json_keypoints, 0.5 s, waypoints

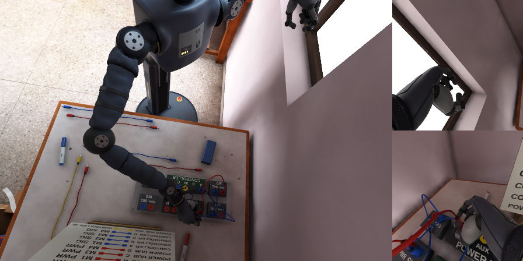R 673 -325 74, 40 57 -71, 82 -57 0, 3, tips 18 34 106, 18 58 108, 6 46 62, -10 44 55, -22 42 50. L 386 212 587, 50 0 -87, -87 0 -50, 12, tips 17 -28 106, 17 -66 108, 6 -43 74, -10 -40 66, -21 -39 60. Base. Camera 552 -450 1044, -19 34 -92, 62 77 16
{"right": {"points": [624.7, -393.8, 160.0, 663.9, -318.4, 74.5, 682.5, -331.4, 74.5], "thumb": [17.5, 34.3, 106.3], "index": [18.2, 58.4, 108.3], "middle": [6.0, 45.6, 61.9], "ring": [-10.0, 43.8, 55.3], "little": [-22.0, 42.3, 50.5]}, "left": {"points": [326.6, 212.0, 691.1, 372.6, 211.9, 579.1, 400.3, 212.0, 595.1], "thumb": [17.1, -27.8, 106.0], "index": [17.3, -66.3, 108.1], "middle": [6.1, -43.4, 74.5], "ring": [-10.0, -40.3, 66.2], "little": [-21.5, -39.2, 59.6]}, "base": [0.0, 0.0, 0.000]}

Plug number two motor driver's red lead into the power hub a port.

{"right": {"points": [621.8, -394.8, 146.7, 664.2, -316.9, 65.2, 680.6, -328.4, 65.2], "thumb": [18.6, 43.8, 101.3], "index": [19.9, 49.4, 103.2], "middle": [6.0, 45.3, 61.8], "ring": [-10.1, 44.1, 54.9], "little": [-21.4, 41.5, 51.0]}, "left": {"points": [326.5, 212.3, 691.1, 372.5, 212.2, 579.1, 400.4, 212.2, 595.2], "thumb": [17.1, -27.7, 106.1], "index": [17.0, -66.3, 108.1], "middle": [6.0, -43.1, 74.4], "ring": [-10.1, -40.2, 66.6], "little": [-21.0, -39.0, 60.3]}, "base": [0.1, 0.0, 0.000]}
